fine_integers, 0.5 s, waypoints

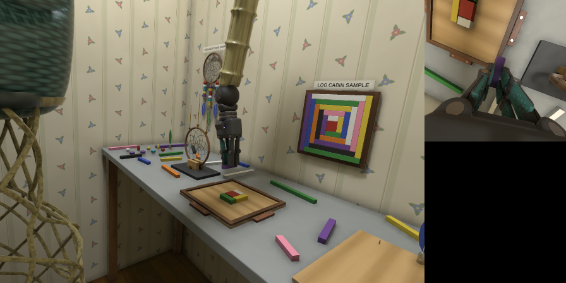R 617 -260 78, -5 -20 -98, 24 95 -21, 15. Camera -91 -620 289, 83 52 -18, 54 -84 8
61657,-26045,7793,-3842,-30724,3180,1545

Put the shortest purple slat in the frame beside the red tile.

51331,-30921,5916,-4804,-30431,4001,0
